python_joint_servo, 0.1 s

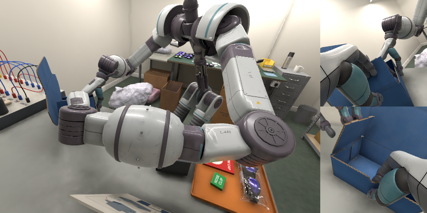R joints 52 38 -46 125 28 -77 58, 609 -39 48, -2 26 -96, 99 11 1, 0, tips 23 48 153, 27 66 154, 5 63 153. L joints 70 52 -54 97 132 -56 -74, 669 118 137, 1 -57 -82, -3 82 -57, 52, tips 21 -23 153, 30 -93 155, 6 -98 155. Torso joints 472. Base. Camera 668 677 491, -46 -72 -51, -87 49 9
right.servo_j([0.916, 0.663, -0.805, 2.184, 0.485, -1.349, 1.013])
right.gripper.move(0.000)
right.move_thumb(0.023, 0.048, 0.153)
right.move_index(0.027, 0.066, 0.154)
right.move_middle(0.005, 0.063, 0.153)
left.servo_j([1.224, 0.910, -0.941, 1.685, 2.296, -0.969, -1.297])
left.gripper.move(0.052)
left.move_thumb(0.021, -0.023, 0.153)
left.move_index(0.030, -0.093, 0.155)
left.move_middle(0.006, -0.098, 0.155)
torso.move(0.472)
base.move(0.000, 0.000, 0.000)

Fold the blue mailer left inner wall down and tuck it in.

right.servo_j([0.917, 0.663, -0.805, 2.184, 0.487, -1.349, 1.012])
right.move_thumb(0.025, 0.077, 0.141)
right.move_index(0.029, 0.048, 0.146)
right.move_middle(0.007, 0.054, 0.147)
left.servo_j([1.207, 0.859, -0.934, 1.647, 2.302, -0.984, -1.341])
left.gripper.move(0.051)
left.move_thumb(0.021, -0.022, 0.153)
left.move_middle(0.006, -0.095, 0.155)
